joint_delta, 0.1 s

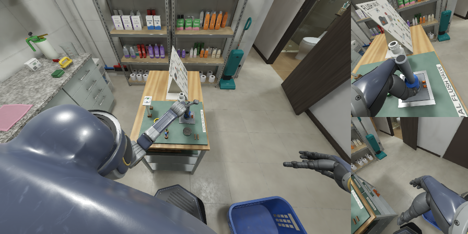R joints 67 35 -47 125 43 -104 62, 436 -262 301, 17 57 -80, 79 -57 -23, 96, tips 15 -12 123, 21 106 124, 4 106 125, -13 107 122, -28 104 102. L joints 45 23 -55 83 -2 -59 67, 586 243 77, 26 -29 -92, -72 -70 1, 35, tips 16 -19 125, 24 -69 125, 6 -69 125, -10 -43 56, -22 -42 51. Torso joints 734. Head 32 53. Camera 102 33 727, 50 32 -80, 53 -85 -1

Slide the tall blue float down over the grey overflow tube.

L499498501492498509501485t501479496i498510497m500509497r500500500l501500500
